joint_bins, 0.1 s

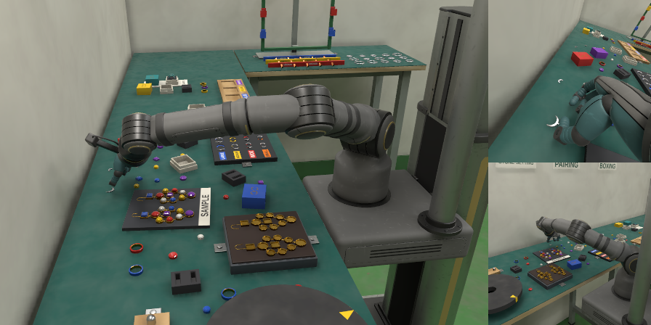R joints -46 62 -64 70 10 58 116, 630 -18 25, 47 -10 -88, -21 -98 0, 13, tips 14 21 90, 14 58 91, 6 37 62. Torso joints 395. Base. Camera 465 894 504, -12 -89 -45, -99 14 0

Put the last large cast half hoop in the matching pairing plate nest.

129 131 128 124 128 133 133 43 128 128 128 128 128 128 128 128 128 128 128 128 128
